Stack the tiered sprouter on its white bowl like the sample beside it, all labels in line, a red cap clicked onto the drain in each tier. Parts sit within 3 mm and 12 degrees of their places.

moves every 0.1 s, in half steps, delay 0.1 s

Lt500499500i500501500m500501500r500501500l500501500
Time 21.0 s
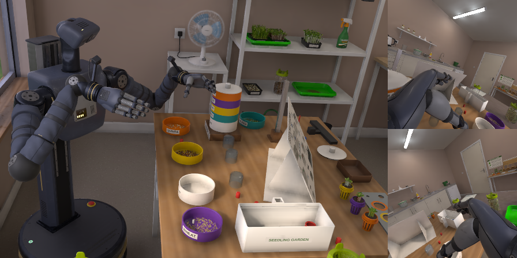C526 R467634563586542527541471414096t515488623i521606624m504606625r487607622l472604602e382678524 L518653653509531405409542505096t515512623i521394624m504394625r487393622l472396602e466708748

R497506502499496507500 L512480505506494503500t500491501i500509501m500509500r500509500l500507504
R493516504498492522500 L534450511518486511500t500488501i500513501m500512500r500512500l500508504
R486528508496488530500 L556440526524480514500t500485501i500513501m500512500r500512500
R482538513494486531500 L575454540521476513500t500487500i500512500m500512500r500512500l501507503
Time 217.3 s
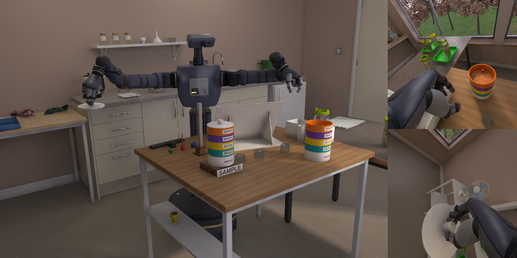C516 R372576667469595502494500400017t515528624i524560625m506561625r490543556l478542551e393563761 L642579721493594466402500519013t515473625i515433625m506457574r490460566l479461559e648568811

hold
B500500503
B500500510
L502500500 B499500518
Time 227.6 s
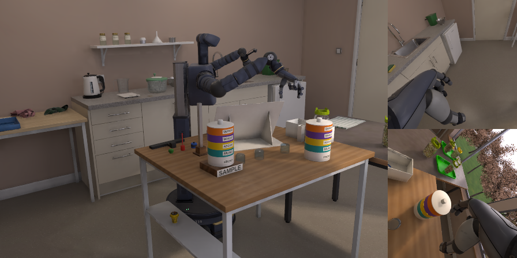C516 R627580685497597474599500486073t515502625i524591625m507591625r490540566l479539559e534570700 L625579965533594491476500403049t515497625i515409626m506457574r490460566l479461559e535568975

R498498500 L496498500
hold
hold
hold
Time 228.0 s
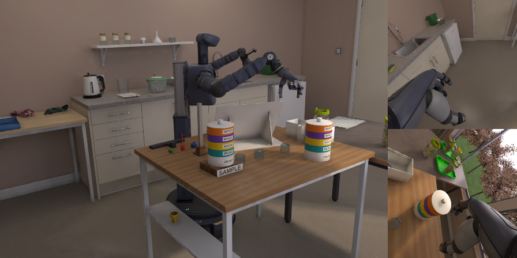C516 R626580685497597474599500486073t515502625i524591625m507591625r490540566l479539559e534570700 L624579965533594491475500403049t515497625i515409626m506457574r490460566l479461559e535568975

hold
hold
hold
hold
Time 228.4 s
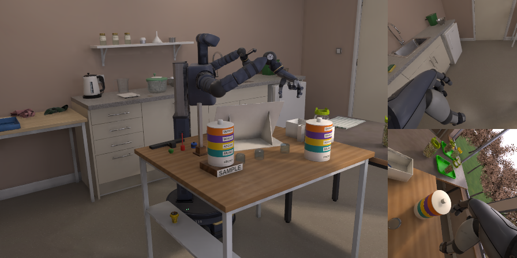C516 R626580685497597474599500486073t515502625i524591625m507591625r490540566l479539559e534570700 L624579965533594491476500403049t515497625i515409626m506457574r490460566l479461559e535568975

hold
hold
hold
hold
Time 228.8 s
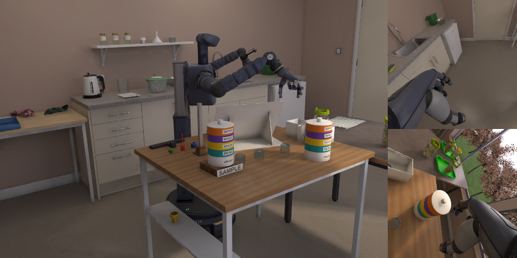C516 R626580685497597474599500486073t515502625i524591625m507591625r490540566l479539559e534570700 L624579965533594491476500403049t515497625i515409626m506457574r490460566l479461559e535568975

done
